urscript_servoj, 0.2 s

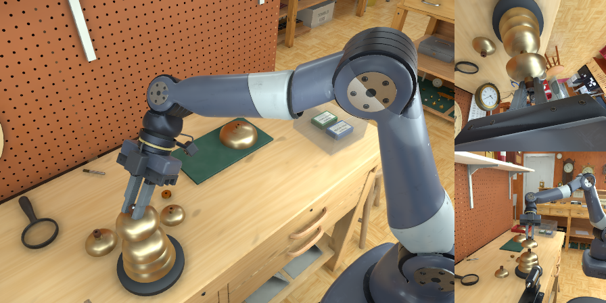R joints -28 35 69 41 72 -90, 463 376 202, -17 61 -77, -96 -28 -1, 17. Torso joints 411. Base. Camera 29 487 715, 58 -46 -67, -63 -77 -2
servoj([-0.4947, 0.6024, 1.2069, 0.7178, 1.2484, -1.5752])
rq_move(216)
set_torso([0.411])
set_base([0.000, 0.000, 0.0000])

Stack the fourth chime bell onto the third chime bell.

servoj([-0.4947, 0.6051, 1.2126, 0.7207, 1.2410, -1.5813])
rq_move(255)
